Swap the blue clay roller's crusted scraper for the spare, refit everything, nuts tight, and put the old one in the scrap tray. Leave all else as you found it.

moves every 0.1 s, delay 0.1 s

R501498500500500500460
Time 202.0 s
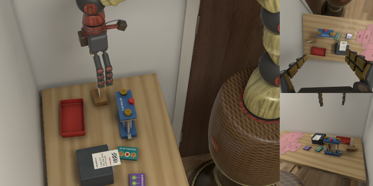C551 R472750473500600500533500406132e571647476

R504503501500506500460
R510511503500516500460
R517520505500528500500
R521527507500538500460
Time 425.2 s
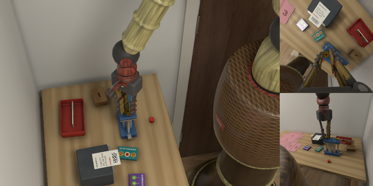C551 R493798470500600500433500574023e547639474

R501499501500537500500
R501499501500514499500
hold
R501499501500500500500
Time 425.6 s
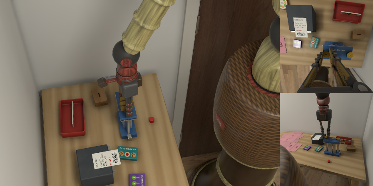C551 R493798470500600499472501596023e546639474

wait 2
R501499501500499500510
R501499501500495500509
R501499501500475500500
R501499501500452500500
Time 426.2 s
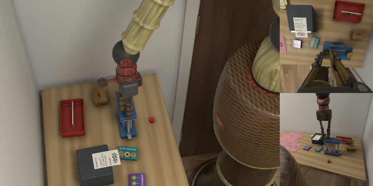C551 R493798470500600499466500594023e546639474

R501499501500440500500
R501499501500437500500
R501498501500438500500
R501498500499438500500
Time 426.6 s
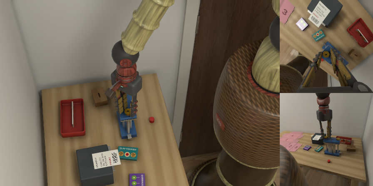C551 R493798470500600500407500537032e546639473

R501498500499438500500
R502498500500438500500
R502498500500438500500
R501499500499438500500
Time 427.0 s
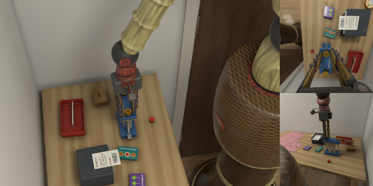C551 R493798470500600500413501451032e547639473

R501499501499439500500
R501499501500438500500
R501498500500438501500
R501498500500438500500
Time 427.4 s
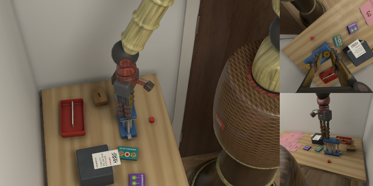C551 R493798470501600500484501401032e546639473

R501498500500438500500
R501499500499438500500
R501499500499439500500
R501498501500439500500
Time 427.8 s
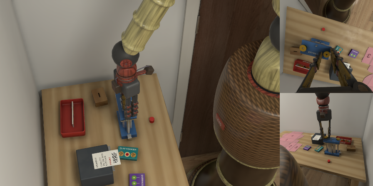C551 R493798470500600500566500425032e546639473

R501498500500438501500
R501498500500438500500
R501499500500438500500
R501499500499438500500
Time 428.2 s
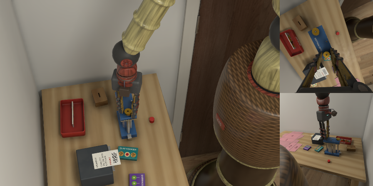C551 R493798470500600501600500505032e546639473

R501499500499438500500
R501498500500438500500
R501498500500438501500
R501498500499442501485
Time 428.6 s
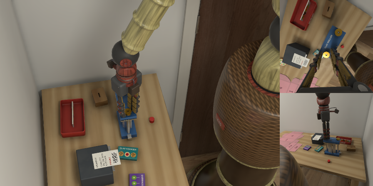C551 R493798470500600500559500581032e547639473

R501499501499463500500
R501499501500489500500
R501499500500522500500
R501498500501548500500
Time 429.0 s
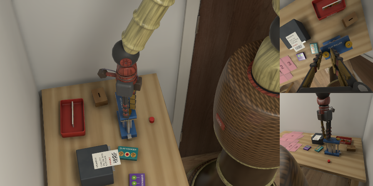C551 R493798470500600500523501597026e546639474

R501498501501560500500
R501498501500562500500
R501498501500562500500
R501498501501563500492
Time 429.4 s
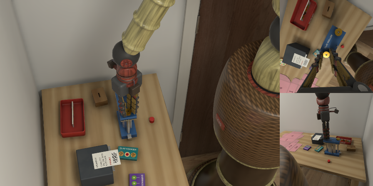C551 R493798470500600500588500547023e546639473

R501498501501562500500
R501498501500562500500
R500498501500562500500
R500498501500563500500
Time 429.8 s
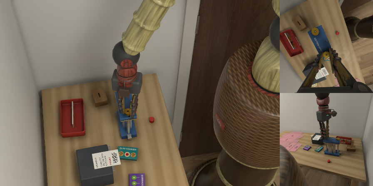C551 R493798470500600500592500460023e546639473

R500498501500562500500
R500498501501562500500
R500498501501562500500
R500498501500563500500
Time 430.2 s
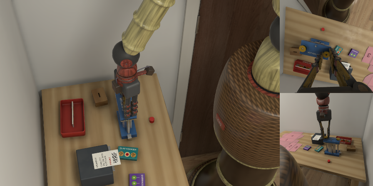C551 R493798470500600500526500404023e546639473

R500498501500563500500
R500498502501562500500
R500498502501562500500
R500498502501562500500
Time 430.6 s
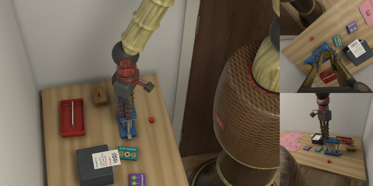C551 R493799470500600500441500419023e546639473

R500498502501562500500
R500498502501562500500
R501498502501562500500
R501498502501562500500
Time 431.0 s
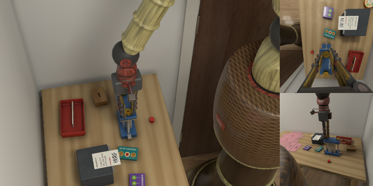C551 R493799470500600499400500496023e546639474

R501498502501562499500
R501498502500562499500
R501498502500562500500
R501498502501558500500
